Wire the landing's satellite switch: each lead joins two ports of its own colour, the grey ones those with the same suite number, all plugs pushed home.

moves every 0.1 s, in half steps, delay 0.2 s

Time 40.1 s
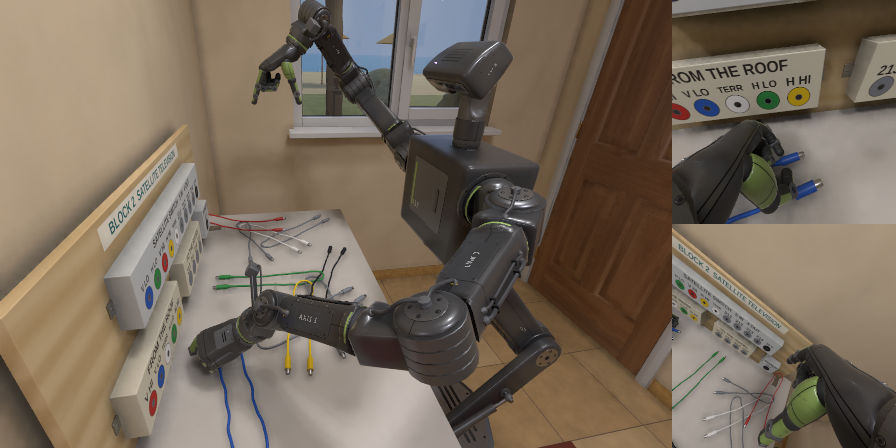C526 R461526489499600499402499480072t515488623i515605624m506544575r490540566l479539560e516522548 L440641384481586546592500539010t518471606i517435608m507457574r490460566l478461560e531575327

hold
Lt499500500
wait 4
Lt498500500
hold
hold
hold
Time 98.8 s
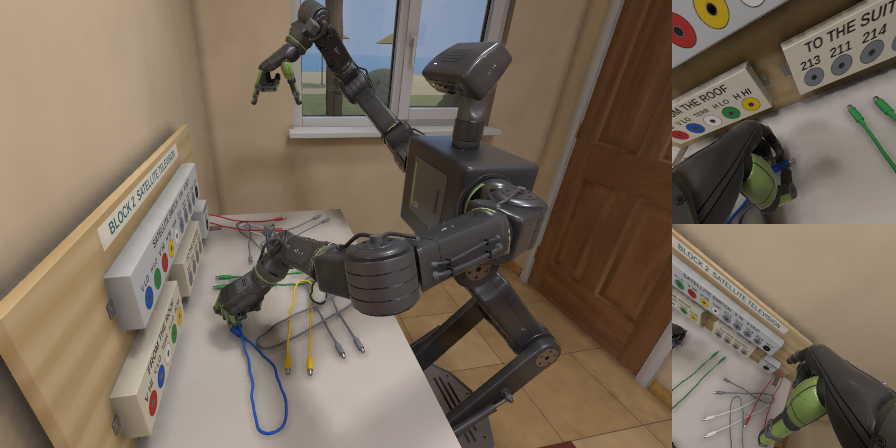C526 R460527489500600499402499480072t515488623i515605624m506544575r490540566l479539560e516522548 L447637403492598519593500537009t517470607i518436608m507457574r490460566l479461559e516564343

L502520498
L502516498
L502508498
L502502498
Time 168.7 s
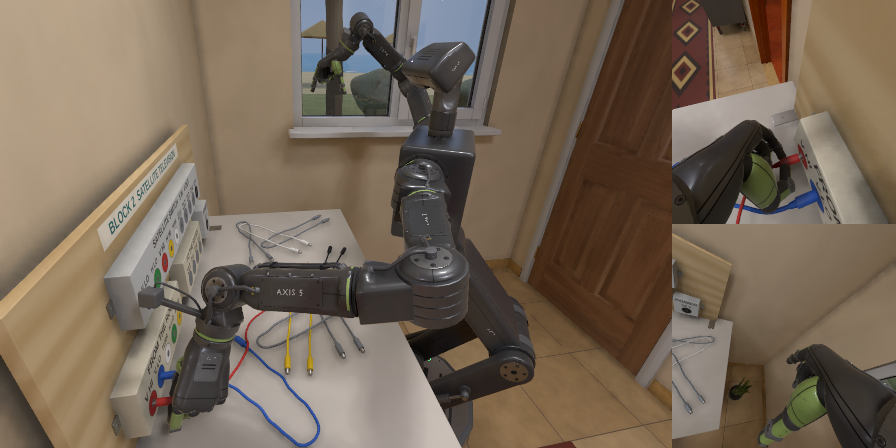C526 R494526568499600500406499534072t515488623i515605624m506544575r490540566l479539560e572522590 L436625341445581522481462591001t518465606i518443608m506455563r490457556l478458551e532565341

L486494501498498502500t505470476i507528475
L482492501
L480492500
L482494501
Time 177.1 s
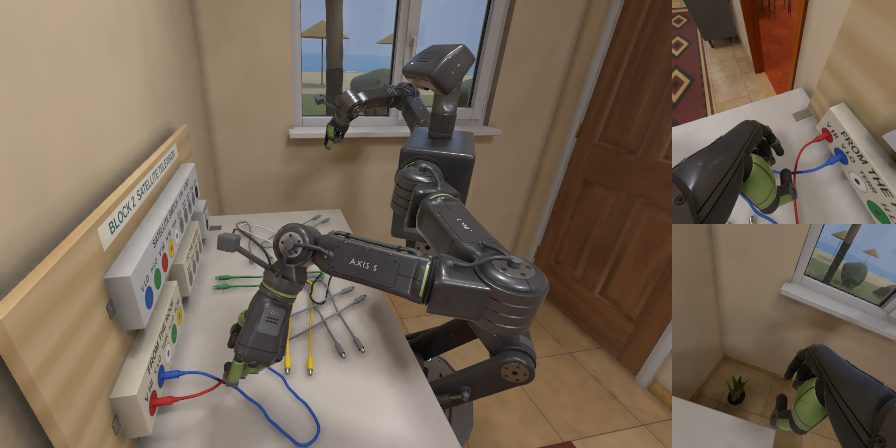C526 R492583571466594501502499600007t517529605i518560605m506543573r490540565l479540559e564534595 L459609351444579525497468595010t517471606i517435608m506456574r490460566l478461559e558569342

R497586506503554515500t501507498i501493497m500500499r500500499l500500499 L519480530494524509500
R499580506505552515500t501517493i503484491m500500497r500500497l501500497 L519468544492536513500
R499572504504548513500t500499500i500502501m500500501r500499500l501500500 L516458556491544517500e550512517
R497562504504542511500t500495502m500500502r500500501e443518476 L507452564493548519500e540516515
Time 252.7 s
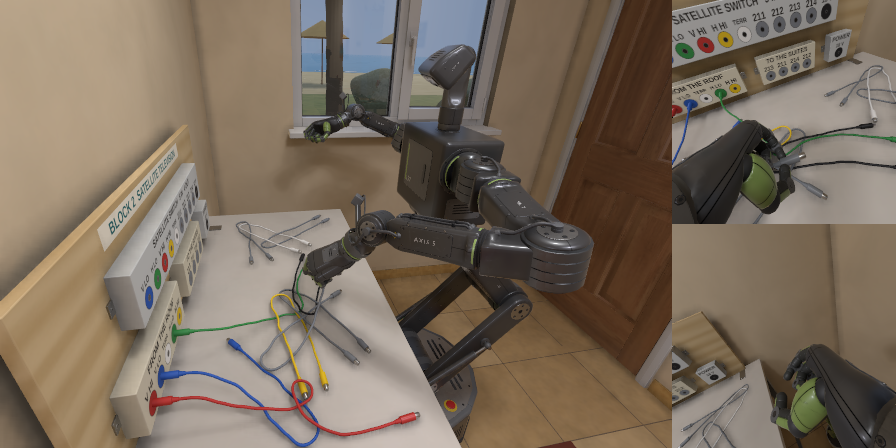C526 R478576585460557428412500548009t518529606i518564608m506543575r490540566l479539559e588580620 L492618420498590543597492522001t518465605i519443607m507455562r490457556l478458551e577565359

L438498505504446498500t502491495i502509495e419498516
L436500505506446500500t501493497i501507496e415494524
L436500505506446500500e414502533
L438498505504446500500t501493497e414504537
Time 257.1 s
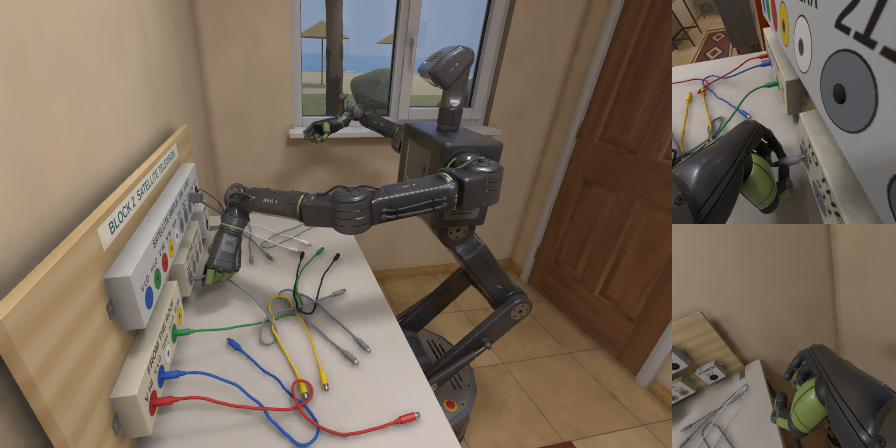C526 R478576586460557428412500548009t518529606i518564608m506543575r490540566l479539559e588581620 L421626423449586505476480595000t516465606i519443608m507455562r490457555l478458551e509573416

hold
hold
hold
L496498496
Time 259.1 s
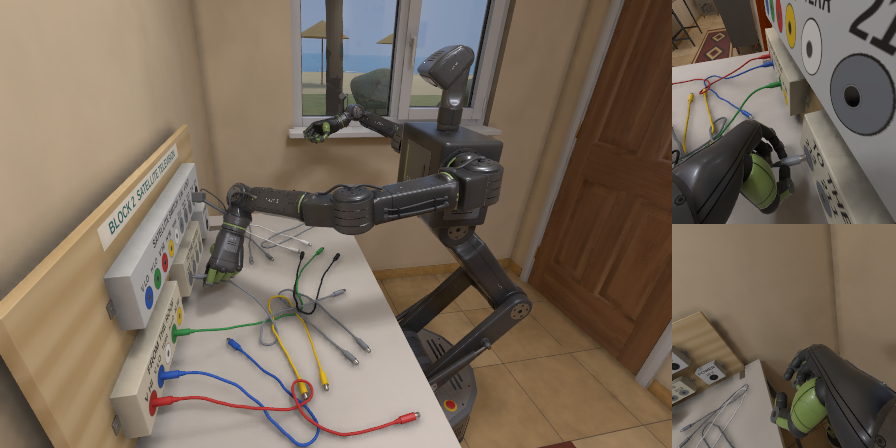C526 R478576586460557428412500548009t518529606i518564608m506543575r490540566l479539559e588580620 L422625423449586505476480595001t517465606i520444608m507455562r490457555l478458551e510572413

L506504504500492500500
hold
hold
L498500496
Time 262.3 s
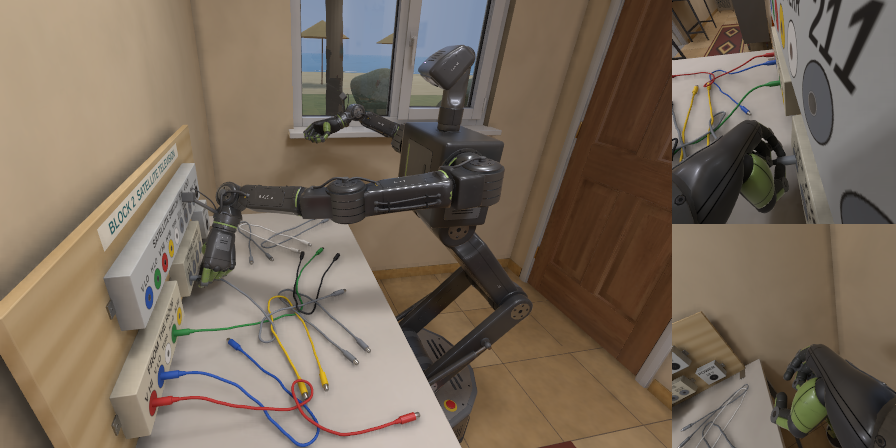C526 R478576586460557428412500548009t518529606i518564608m506543575r490540566l479539559e588580620 L417625423447585500466480592000t511461605i518441608m507455563r490457556l478458551e507573427

R487520415508492498500e465482512 L502498496t507498498i501505496m500502507r500501503l501502505
R489522404508492496500i500498500e451480515 L504494498t505509501i499495500m499500508r500501506l501502508
R489524400508490496500t500501500e439474515 L512476501t506510501i499493500m499500506r500501506
R487524397508490496500t500499499i500497499m500500499e427470518 L528458505t504510501i499493500m500500502
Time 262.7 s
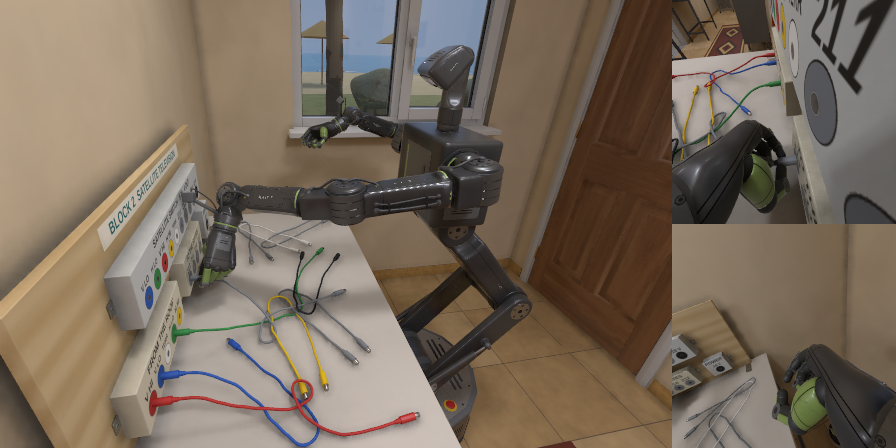C526 R476581569466562429410500543002t518534606i518560608m506543575r490540566l479539559e580576623 L418625423448585500466480592000t515464605i518441607m507457569r490458559l479460555e507573425

R488524394508490498500t501505497i502492496m500500497r500500498l500501498e406466509 L553454509t501504501m500500502l500500502
R490524394510490497500t500501499i500497499m500500499r500500499l500501500 L573458510500502500500i500499500m500500502r500500502
R491522398510490497500t501506497i501495497m500500498r500500498l500500498 L582462506498516500500t499498500i500501500m500500503r500500502e535480408
R489522400508492498500t500498502i499505502m500500502r500500501l500500501 L584468502498530500500e545478403
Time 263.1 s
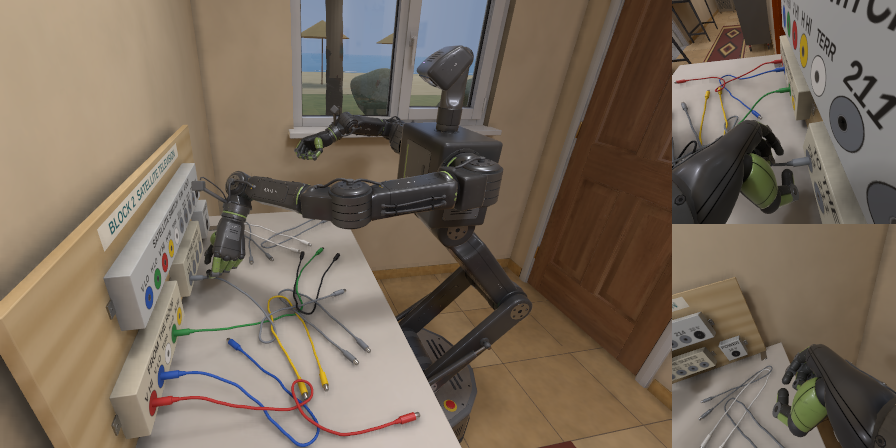C526 R473587546473567431407500536000t518537605i519554606m506543573r490540565l479540558e561569625 L428617425447585500467480592012t518472607i517434607m506457573r490459564l479461559e511569411

R487524399508492496500i499504502 L570478496498536498500m500500501r500501501
R487526397510490495500t499497502 L552486493498536498500
R486526395510490497500 L534492492498528500500
R486524395508490500500e378470428 L522494495498518500500
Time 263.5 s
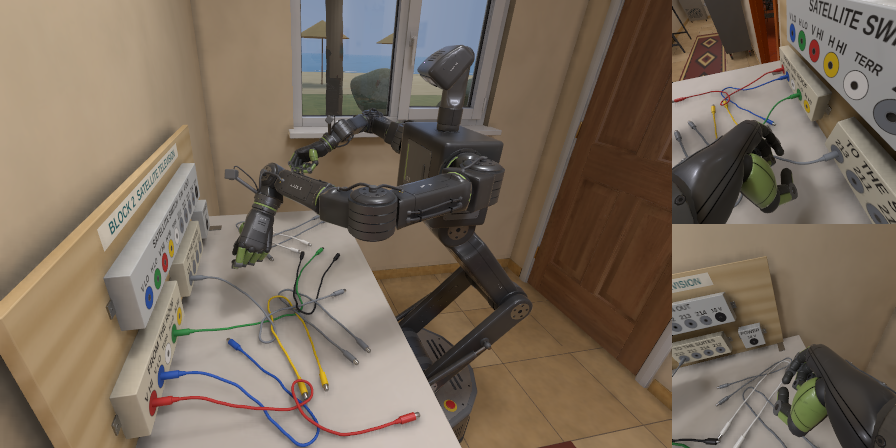C526 R470593523480572434404500529000t518536606i518558608m506543574r490540566l479539559e533560619 L442612425448585511491482598010t517471606i517435607m506457574r490460566l479461560e520565393

R486524395508490500500 L520494495498518500500
R487524397510490497500 L522492493498522500500
R489524396510490497500 L531488486498534502500
R488524394510490499500 L541486482498546502500e563488439
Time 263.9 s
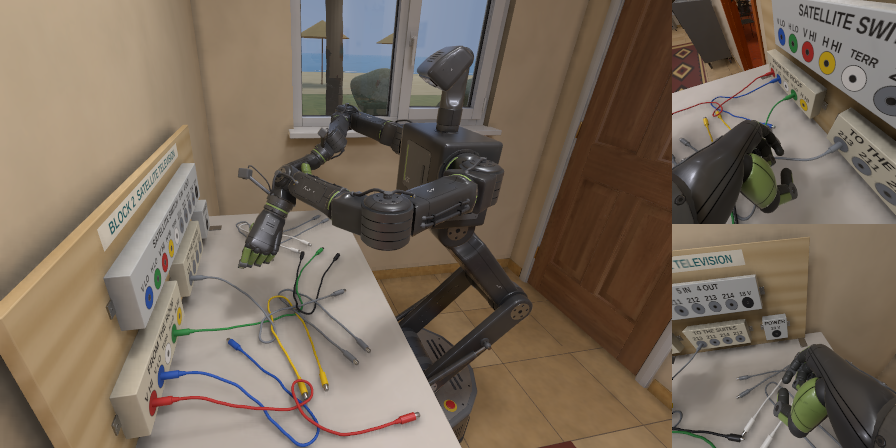C526 R466599500487577437402500521000t517535606i518558608m506543574r490540566l479539559e507555600 L447611424450585517506484598010t517471606i517435607m506457574r490460566l479461560e526565386

R490524392510490499500 L547484478496552504500e575488434
R488524394510490499500 L547482476496556504500e587494435
R487524397508490500500 L547482474498556504500e593494441
R487524399508490500500 L545480474498556504500
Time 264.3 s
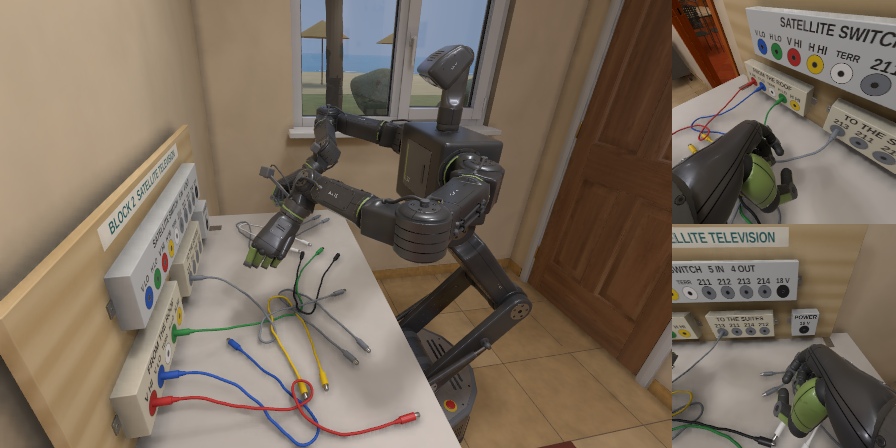C526 R463606474493582443401500513000t517535606i518558608m506543574r490540566l479539559e492554577 L458607419460585535548487587010t517471606i517435607m506457574r490460566l479461560e542563372

R489522406508492500500 L543480474498556506500
R489520414508492500500e483504409 L543480474498558506500
R490518426506492500500e492500416 L543480474498558504500
R491514438504494502500e496502432 L543478472498558506500
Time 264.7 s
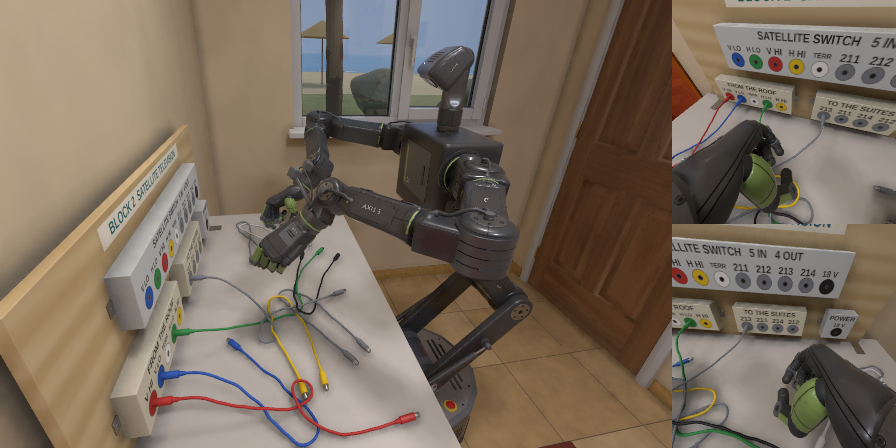C526 R461611455497585448400501507000t517535606i518558608m506543574r490540566l479539559e486556554 L466604414472584547577490563010t517471606i517435607m506457574r490460566l479461560e562562362

R496508466e498508462 L543480474500558506500
R499500490 L541476474500556506500
R500496502500500500500 L541478474500556506500
L541480474500558506500
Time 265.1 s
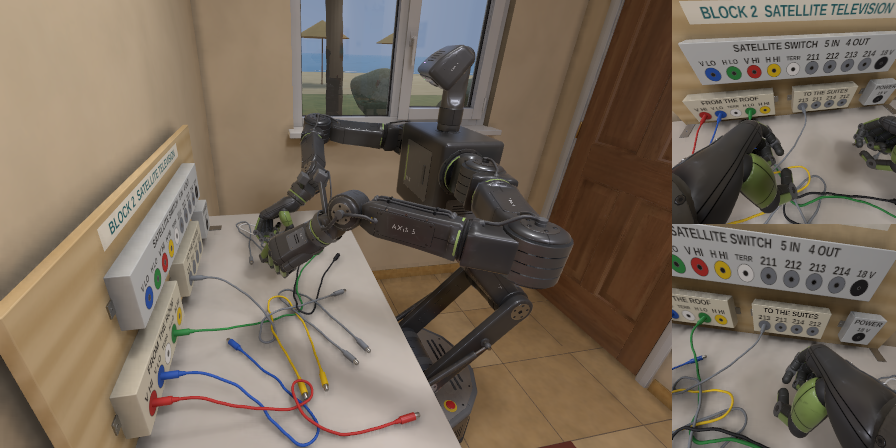C526 R459613446498586450400500504000t517535606i518558608m506543574r490540566l479539559e485556545 L476600407491583555597494525010t517471606i517435607m506457574r490460566l479461560e576562359

L541480476502558506500
L539480478504554506500
L533482482504546504500
L525484489502536504500
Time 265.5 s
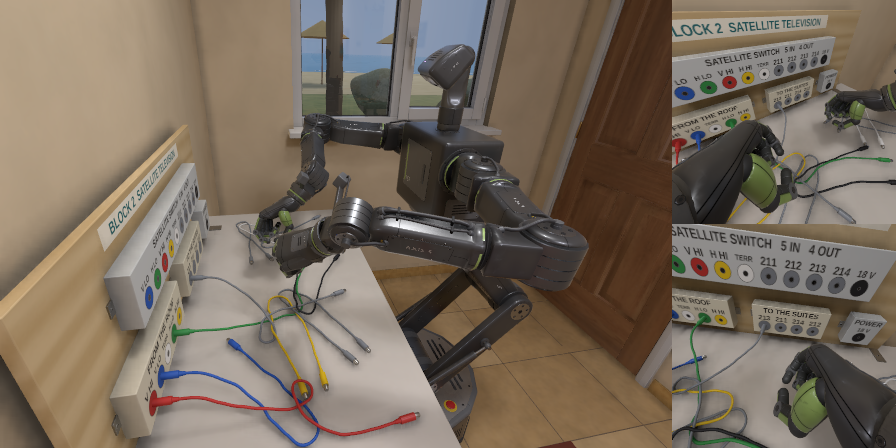C526 R459613446498587450400500504000t517535606i518558608m506543574r490540566l479539559e485556545 L485596401511582556599498484010t517471606i517435607m506457574r490460566l479461560e579563359

L514490495500520502500
hold
L502498504500502500500
hold
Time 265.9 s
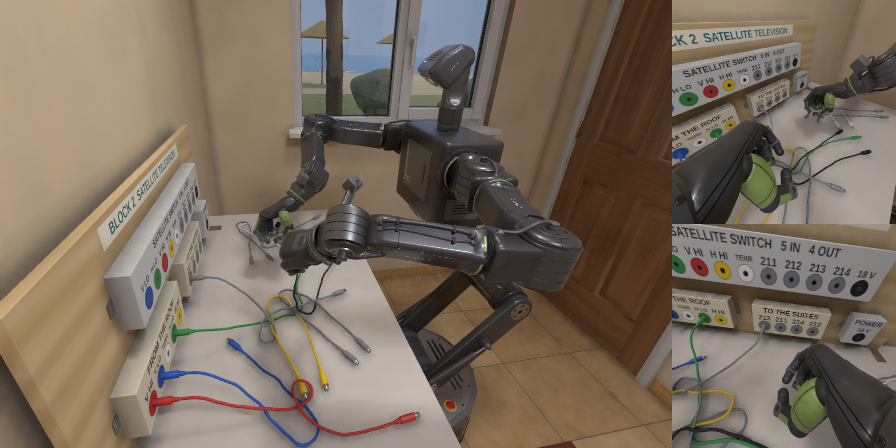C526 R459613446498587450400500504000t517535606i518558608m506543574r490540566l479539559e485556545 L488594399519582554595500467010t517471606i517435607m506457574r490460566l479461560e577563359

L502498502
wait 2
R502498504 L502498504
R504498506
L502498504
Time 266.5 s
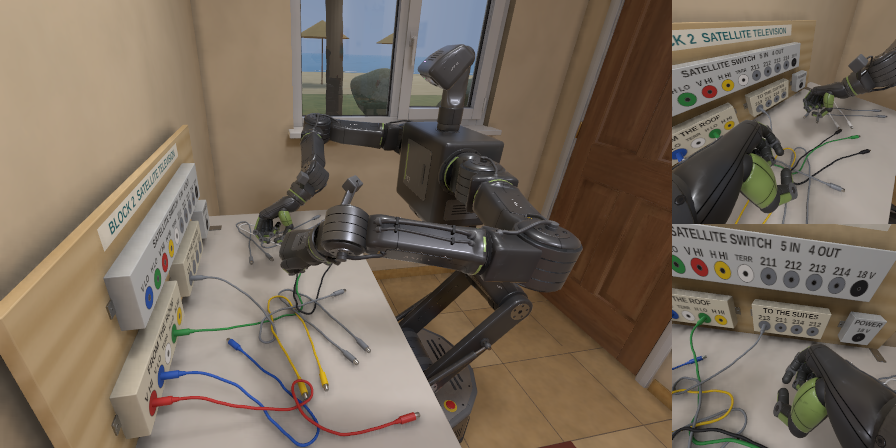C526 R459613446498587450400500504000t517535606i518558608m506543574r490540566l479539559e485556545 L489594399519582555594500467010t517471606i517435607m506457574r490460566l479461560e577563359

hold
hold
hold
B500500506
B500500517
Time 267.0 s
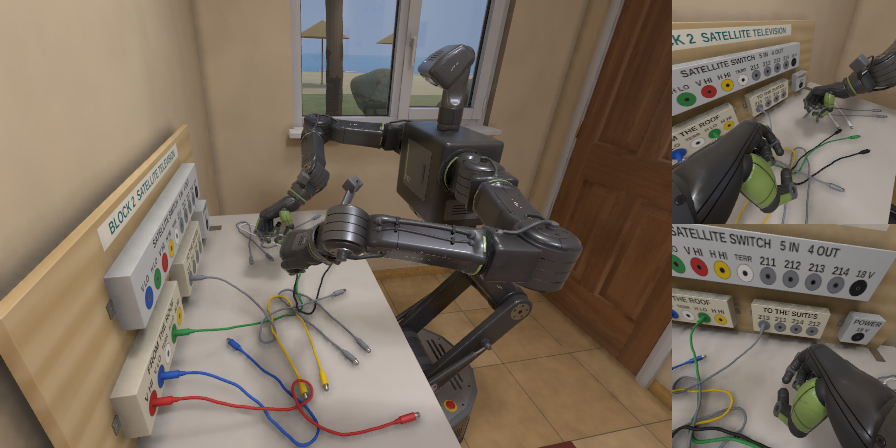C526 R459613447498587450400500504000t517535606i518558608m506543574r490540566l479539559e485556545 L489594399519582555594500467010t517471606i517435607m506457574r490460566l479461560e577563359

B500500531
L502498502 B500500544
B500499555
B500499564
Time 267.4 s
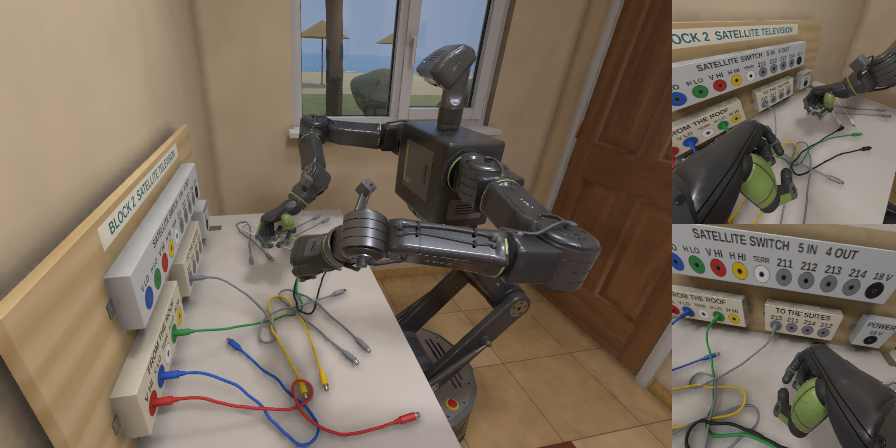C526 R464613436503587450400500495000t517535606i518558608m506543574r490540566l479539559e481556536 L497594391514582556597500475010t517471606i517435607m506457574r490460566l479461560e589563359

B500500569
B500500572
B500499572
B500499569
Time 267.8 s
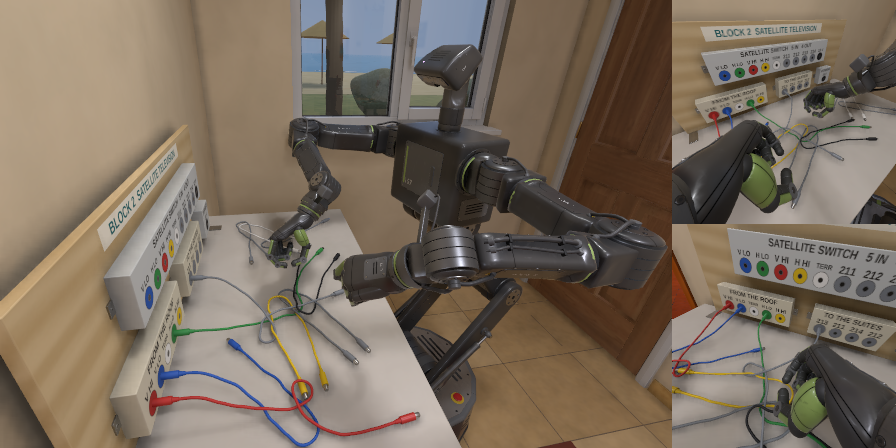C526 R479613412513587452403500475000t517535606i518558608m506543574r490540566l479539559e474556514 L520594376502582558600500496010t517471606i517435607m506457574r490460566l479461560e617563363

B500500562
B500500554
B500499544
B500499531
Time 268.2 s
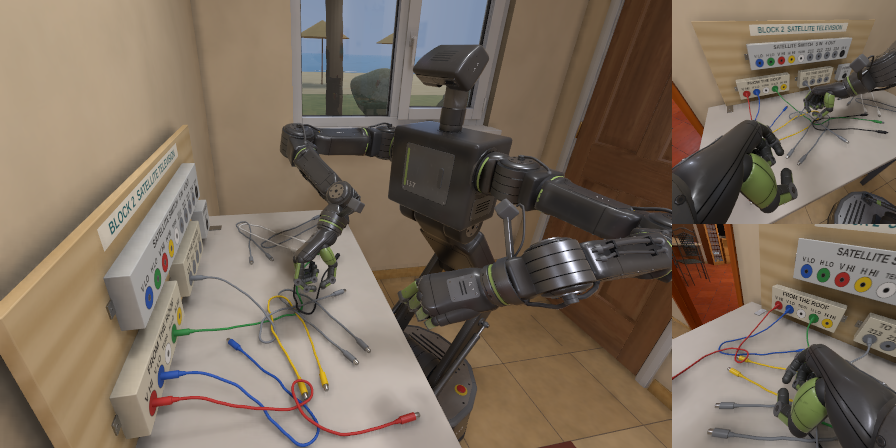C526 R496613394522587455410500456000t517535606i518558608m506543574r490540566l479539559e473556493 L544594366491582557599500515010t517471606i517435607m506457574r490460566l479461560e641563372

B500500517
hold
hold
hold
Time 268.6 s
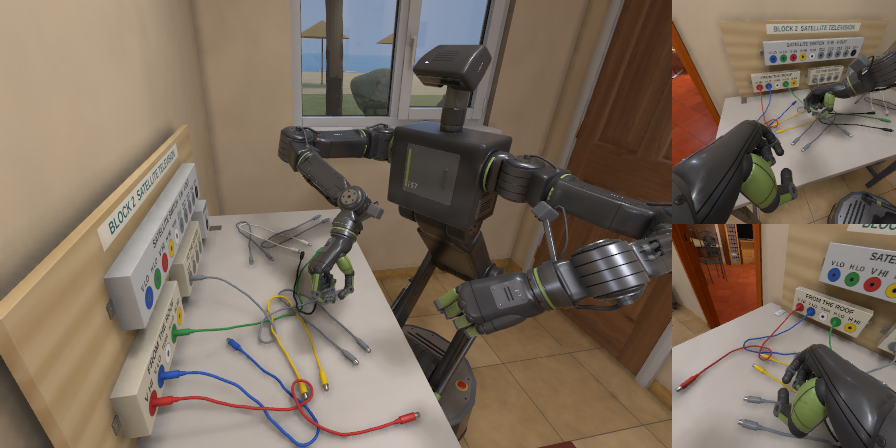C526 R503613388525587457413500451000t517535606i518558608m506543574r490540566l479539559e473556486 L552594364487582556598500522010t517471606i517435607m506457574r490460566l479461560e649563376

hold
hold
R481506485
R456516467
R439526453
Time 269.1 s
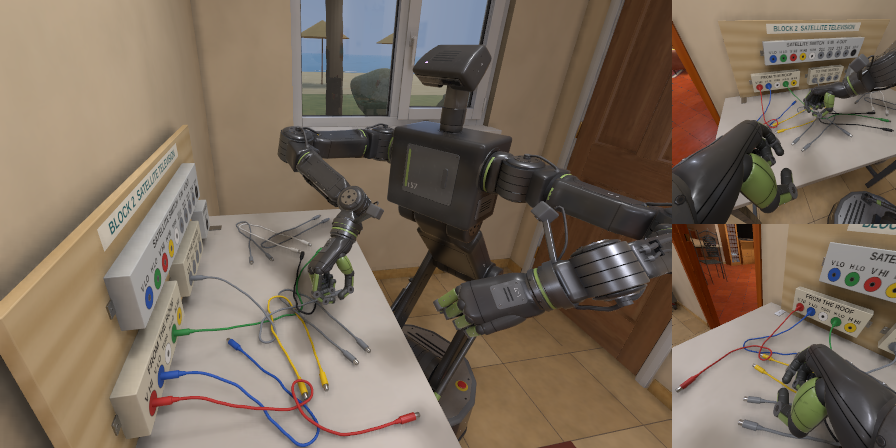C526 R502613388525587457413500451000t517535606i518558608m506543574r490540566l479539559e473557485 L552594364487582556598500521010t517471606i517435607m506457574r490460566l479461560e649563376

R430532445
R435544448
R446552457499502502500
R463554471
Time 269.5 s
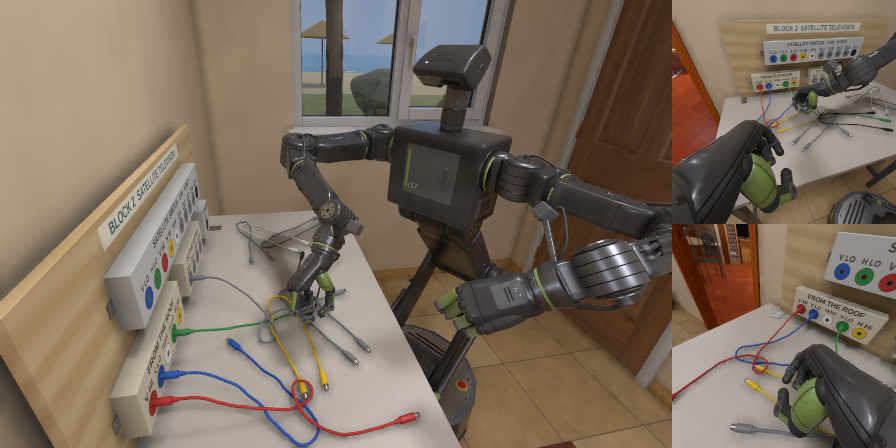C526 R488620377525587457413501451000t517535606i518558608m506543574r490540566l479539559e476563481 L552594363487582556598500521010t517471606i517435607m506457574r490460566l479461560e649563376

R477546483
R489526494
hold
hold
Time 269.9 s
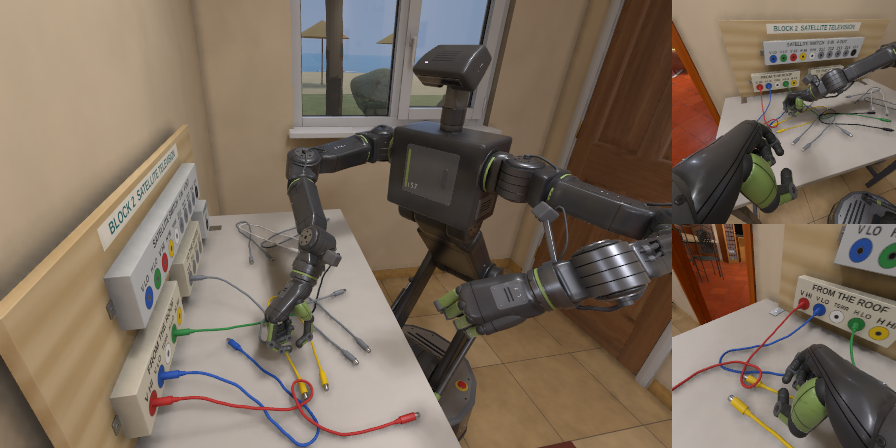C526 R481632370524587457413501451000t517535606i518558608m506543574r490540566l479539559e479570477 L552594364487582556598500521010t517471606i517435607m506457574r490460566l479461560e649563376

hold
R497514501t500505500i501495500
R494530499
R496532500t500505500i500495500
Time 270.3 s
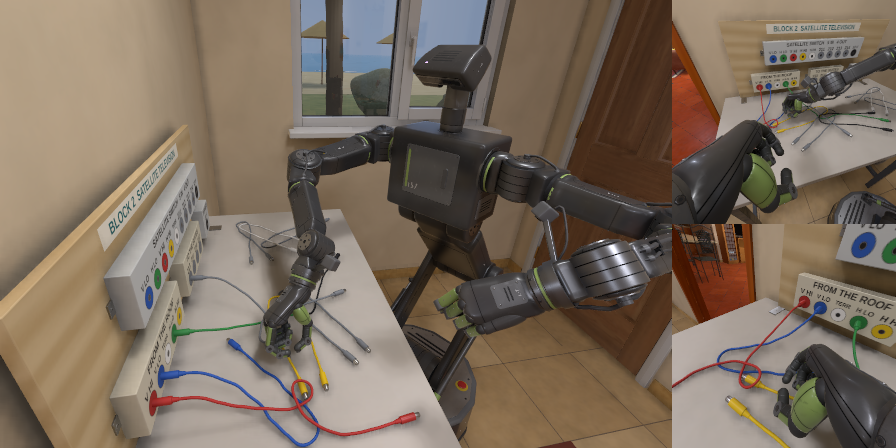C526 R481632370524587457413500452000t517536606i518558608m506543574r490540566l479539559e480571477 L552594364487582556598500521010t517471606i517435607m506457574r490460566l479461560e649563376

R497526501t500503500i500496499
R499522502t500503500
R499518506t500499499i500499499
R491508525t501502498i501496498m500500499r500500499l500500499
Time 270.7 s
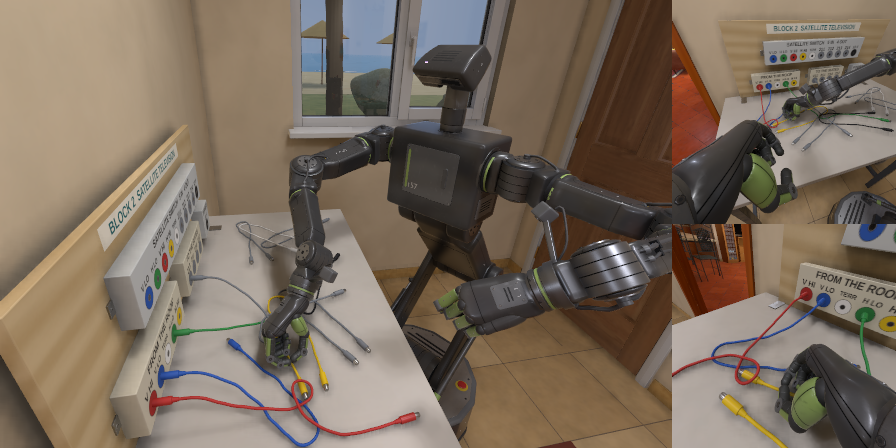C526 R480639370524587457413500451000t517540606i519553608m506543574r490540566l479539559e481575476 L552594364487582556598500521010t517471606i517435607m506457574r490460566l479461560e649563376

R480506544t500504498i501494497m500500497r500500497l500500497
R473502554i501493497l501500497
R473496554t499504498i501494497
R484468537t499501499i500499498l501500500
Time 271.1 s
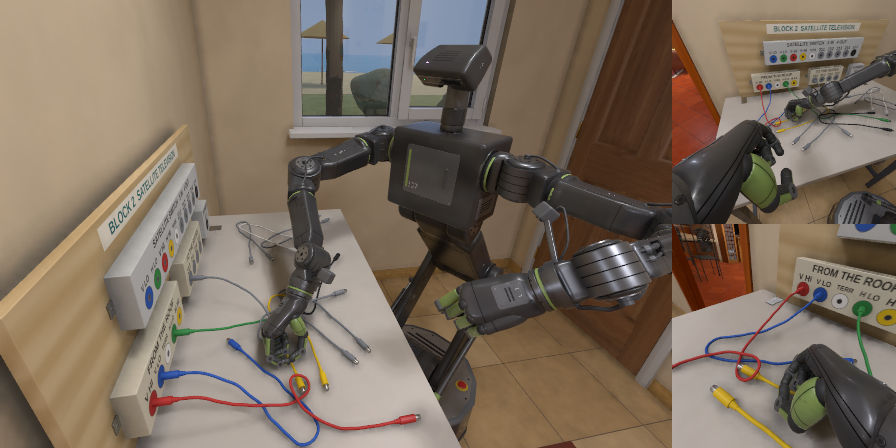C526 R478641375524587456413500451000t519541605i519552608m507543572r490540564l478540557e476575482 L552594363487582556598500521010t517471606i517435607m506457574r490460566l479461560e649563376

R494438515t499493502i499507499m500500502r500500502l500500502
R501430503t500489502i499512500
R501440503t500489503i499511501r500500502e495458504
R501464503t500493501i499507501m500500501r500500501l500500502
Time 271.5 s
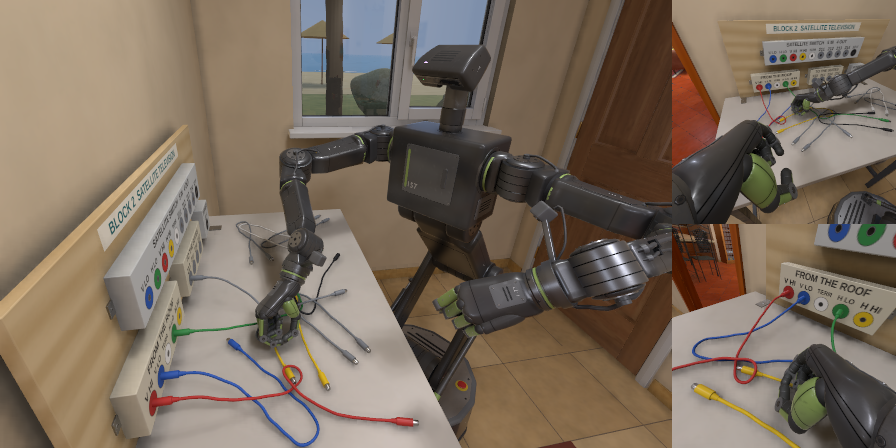C526 R474633381524587456412500452000t518538606i519555607m507543572r490540564l479539557e472568487 L552594364487582556598500521010t517471606i517435607m506457574r490460566l479461560e649563376

Rt499497499r500500501
Rt500499499
hold
R504496500 L504496502500498500500
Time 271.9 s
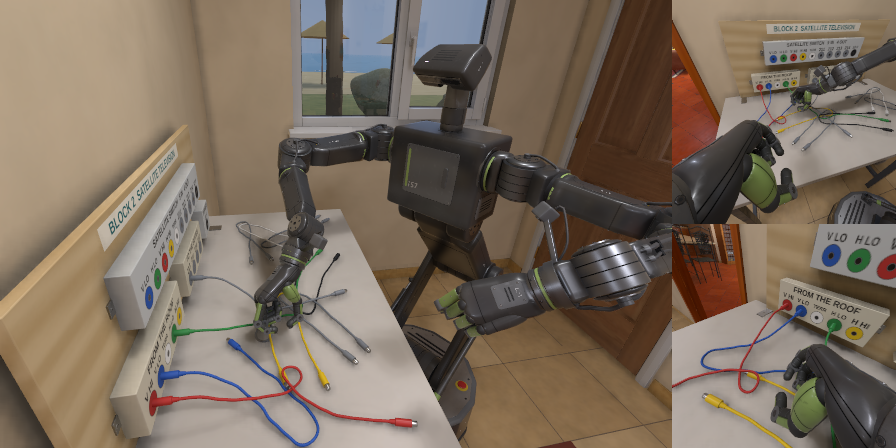C526 R475627381524587457413500452009t517529607i518564608m507543574r490540566l479539560e472565487 L552594364487582556598500521010t517471606i517435607m506457574r490460566l479461560e649563376

R522490489498502499500 L519490499504486502500
R544484474500504500500 L538482498507472504500
R567480461499508502500 L556478494511460504500
R580480455499510502500 L564474492513452505500
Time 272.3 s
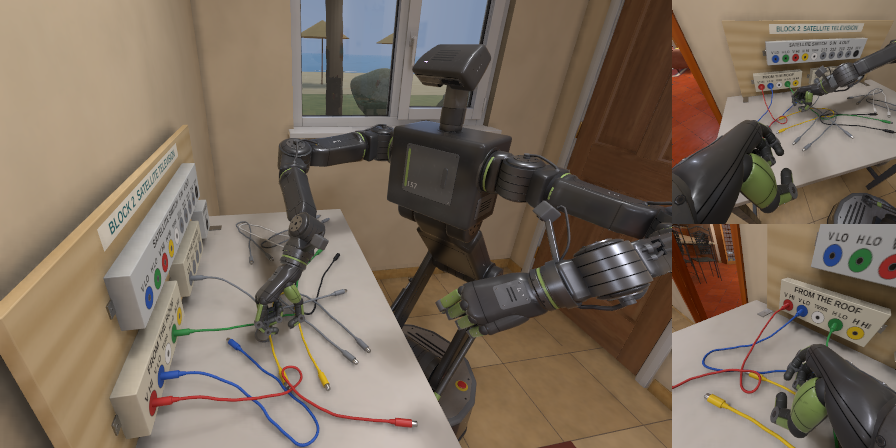C526 R478626379524587456412500453009t518529607i518564608m507543574r490540566l479539560e474564484 L555593363483580557596500529010t517471606i517435607m506457574r490460566l479461560e655563379

R577500455500510500500 L567472491512448507500
R567522461500510500500 L568472492511448508500
R547536473500508500500e544538460 L567472491510448510500
R528538486498506499500e530548478 L566470493510448510500
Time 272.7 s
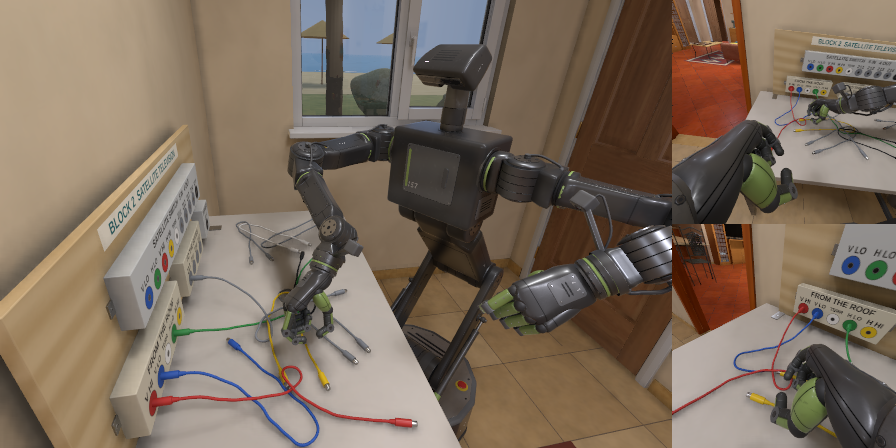C526 R494625369521587455409500459009t518529607i518564608m507543574r490540566l479539560e485566471 L568588360458574553579500562010t517471606i517435607m506457574r490460566l479461560e673562394

R512524495 L566470493509448512500e557500584
L566472493507448513500
L566474493507450513500
L560474494505454512500
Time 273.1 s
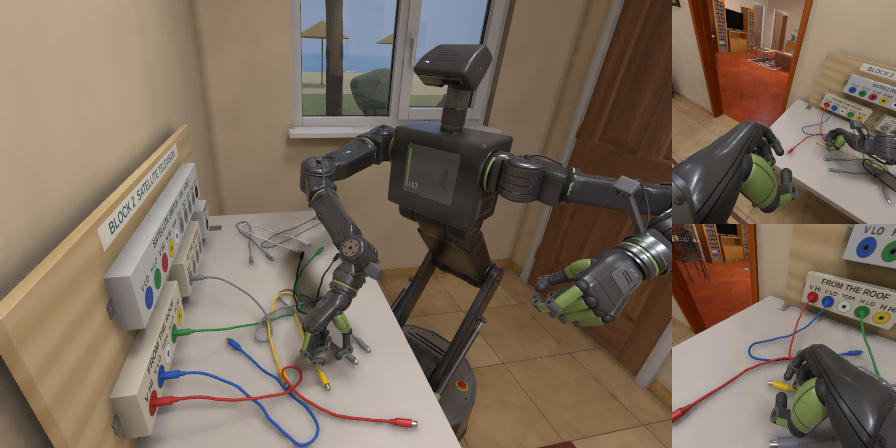C526 R499631365519587454407500462009t518529607i518564608m507543574r490540566l479539560e488573468 L582582357434566536548501588010t517471606i517435607m506457574r490460566l479461560e685561413

L549478495503462511500
L536484497502472508500
L519490499500484504500
L504496500
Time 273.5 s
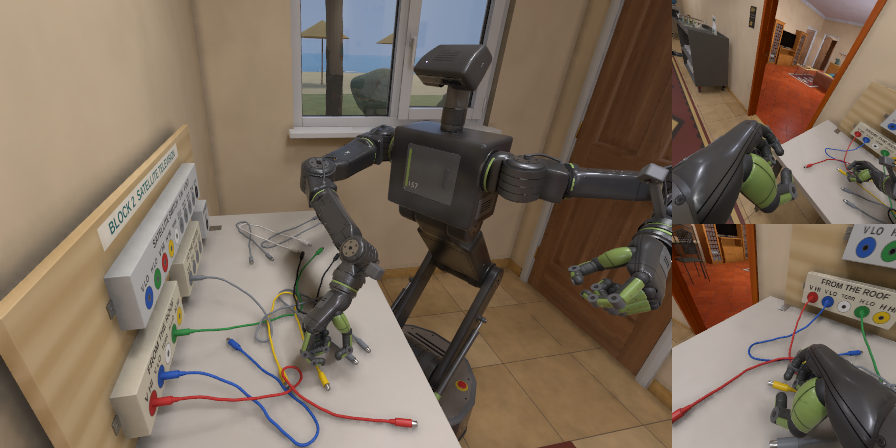C526 R500631365519587454407500462009t518529607i518564608m507543574r490540566l479539560e489573468 L594576354420558514517500598010t517471606i517435607m506457574r490460566l479461560e691557427

hold
hold
R491510500500498500500e502518501
R483520498e504536502
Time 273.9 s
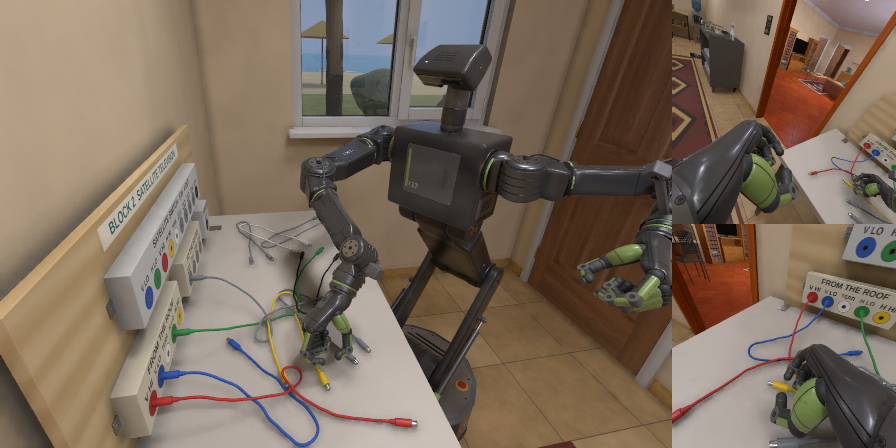C526 R499631365519587454407500462009t518529607i518564608m507543574r490540566l479539560e489573468 L595576354419557510513501599010t517471606i517435607m506457574r490460566l479461560e691556428

R481524497500498500500e506542506
R484522496e509534500
R491522500e509526500
R497520501
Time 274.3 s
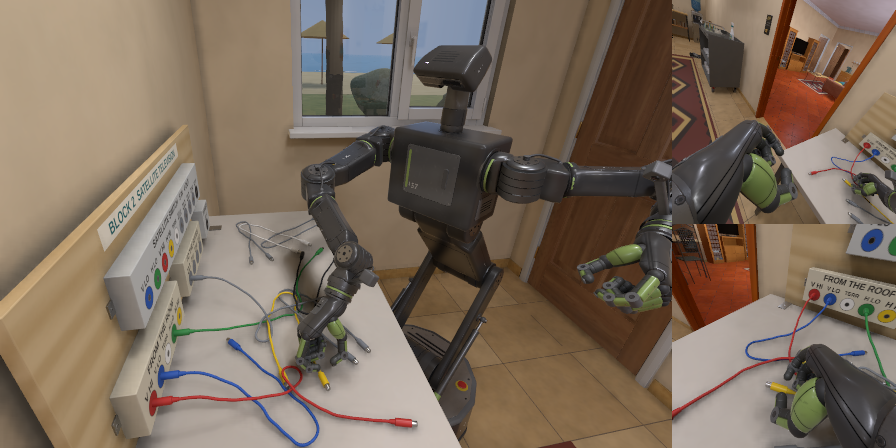C526 R496636364520587454408500461009t518529607i518564608m507543574r490540566l479539560e489580469 L595576354419557510513501599010t517471606i517435607m506457574r490460566l479461560e691556428

R499518502
R501518503
hold
hold
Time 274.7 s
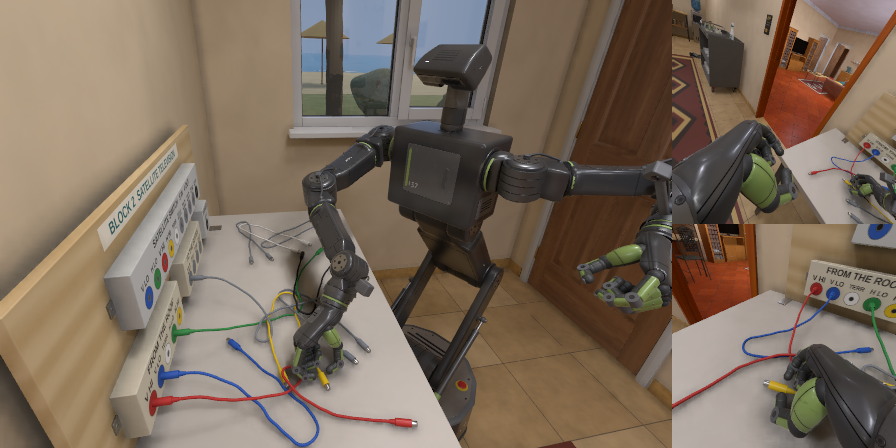C526 R495641364520587454408500461009t518529607i518564608m507543574r490540566l479539560e491584469 L595576354419557510513501599010t517471606i517435607m506457574r490460566l479461560e691556428

Rt500505500i501495500
R499500502500498500500
hold
Ri500495500
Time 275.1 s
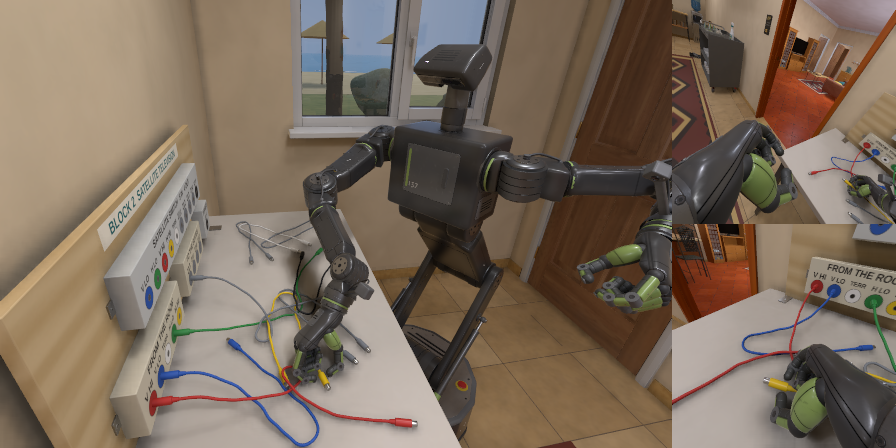C526 R496641364520587454408500461006t518531607i518562608m507543574r490540566l479539560e491584469 L595576354419557510513501599010t517471606i517435607m506457574r490460566l479461560e691556428

Rt499502500i500495500
Rt499500499i500497499
R501500503t501509495i502490495m500500498r500501498l500500498
Rt502517491i504484490m500500497r500500497
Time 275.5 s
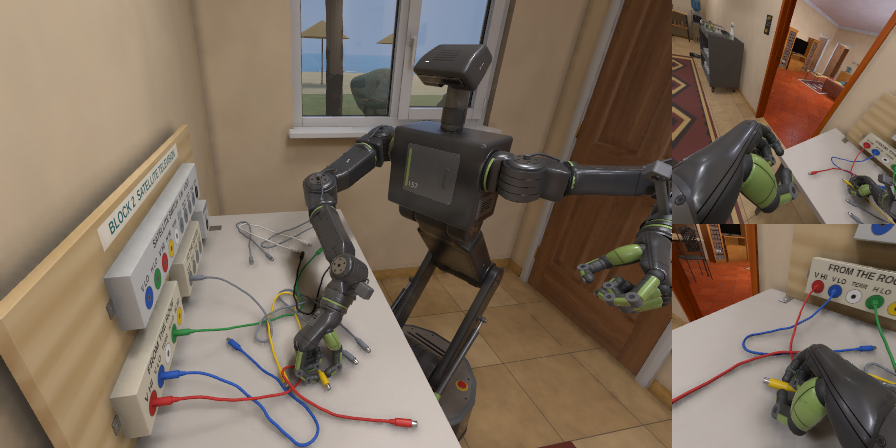C526 R495641364520587454408500460002t518533607i518558608m507543574r490540566l479539560e491584469 L595576354419557510513501599010t517471606i517435607m506457574r490460566l479461560e691556428

Rt501514493i502487493m500500497l501500497
Rt501509496i502492496m500500497r500500497
Rt500508496i501492496m500500497r500500497l501501498
Rt501510495i499490495m500500497r500500497l501500498
